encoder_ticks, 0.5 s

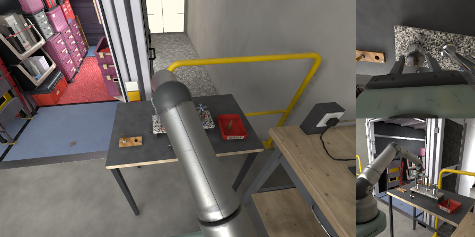R joints -21 53 -20 68 18 62 168, 682 115 112, 0 0 -100, 20 -98 0, 59. Torso joints 541. Base. Head -8 44. Camera 14 138 736, 71 -11 -70, -15 -99 0
1812,2648,1825,2824,2250,2752,3961,59,541,0,0,2048,1952,2550

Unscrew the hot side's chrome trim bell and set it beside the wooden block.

1826,2644,1850,2823,2227,2748,3855,40,541,0,0,2048,1952,2550
